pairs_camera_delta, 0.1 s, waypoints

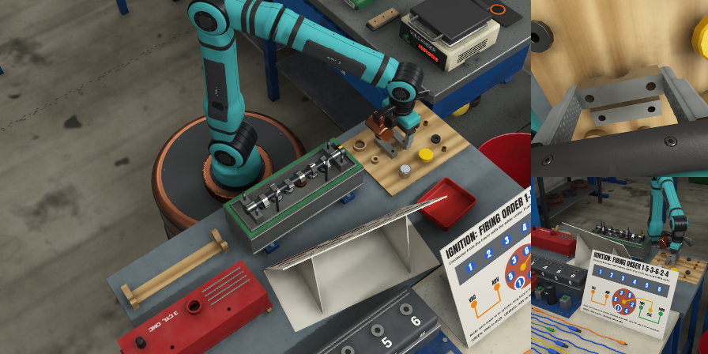R 383 -120 1916, 7 58 81, 57 64 -51, 79. Camera 1553, -7 -58 -81

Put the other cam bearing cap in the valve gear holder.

position x=+1 y=+9 z=+12 rotation rx=+0.1 ry=+0.1 rz=-0.1 grip=-10
